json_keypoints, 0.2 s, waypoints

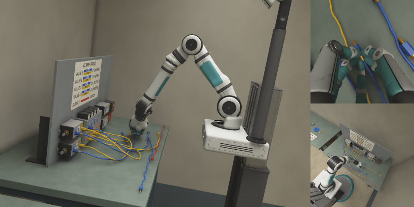R 534 -197 30, 16 -61 -78, -13 77 -63, 10, tips 0 -18 142, 12 -6 148, 9 6 146, -8 6 146, -12 -7 147. Base. Camera 285 1620 565, 9 -98 -19, -98 -12 15
{"arm": {"points": [514.3, -123.9, 123.2, 535.9, -208.1, 39.2, 532.0, -185.2, 20.6], "thumb": [0.0, -18.2, 141.6], "index": [11.8, -6.5, 148.0], "middle": [8.8, 5.9, 145.5], "ring": [-8.1, 5.6, 146.1], "little": [-12.0, -6.7, 147.2]}, "base": [0.0, 0.0, 0.000]}

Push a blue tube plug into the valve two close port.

{"arm": {"points": [512.6, -115.3, 123.7, 536.0, -211.3, 52.5, 531.2, -181.7, 23.3], "thumb": [0.0, -0.4, 130.5], "index": [-29.3, 9.5, 108.5], "middle": [-16.8, -23.2, 111.0], "ring": [17.9, -24.4, 109.5], "little": [28.5, 10.3, 109.2]}}
